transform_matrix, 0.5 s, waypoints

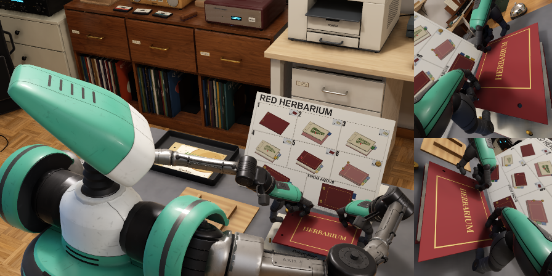R 549 -379 36, 3 7 -100, 48 87 7, 30, tips 15 16 107, 16 78 108, 6 44 75, -10 40 66, -22 39 60. L 531 -207 34, 4 -8 -100, -66 75 -9, 30, tips 15 -16 107, 16 -78 108, 6 -44 74, -10 -40 66, -22 -39 59. Base. Camera -571 -680 1131, 69 46 -56, 52 -85 -7
right matrix: -0.875 0.484 0.027 0.549 0.484 0.872 0.067 -0.379 0.009 0.072 -0.997 0.036; gripper: 0.030; thumb: 0.015 0.016 0.107; index: 0.016 0.078 0.108; middle: 0.006 0.044 0.075; ring: -0.010 0.040 0.066; little: -0.022 0.039 0.060
left matrix: -0.750 -0.660 0.041 0.531 -0.661 0.746 -0.081 -0.207 0.022 -0.088 -0.996 0.034; gripper: 0.030; thumb: 0.015 -0.016 0.107; index: 0.016 -0.078 0.108; middle: 0.006 -0.044 0.074; ring: -0.010 -0.040 0.066; little: -0.022 -0.039 0.059
base: 0.000 0.000 0.000

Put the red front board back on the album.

right matrix: -0.882 0.467 0.059 0.539 0.471 0.878 0.091 -0.340 -0.009 0.109 -0.994 0.032; gripper: 0.026; thumb: 0.020 0.018 0.104; little: -0.021 0.039 0.060
left matrix: -0.738 -0.670 0.077 0.516 -0.674 0.735 -0.067 -0.183 -0.011 -0.102 -0.995 0.034; gripper: 0.026; thumb: 0.020 -0.017 0.104; index: 0.016 -0.079 0.108; little: -0.022 -0.039 0.060
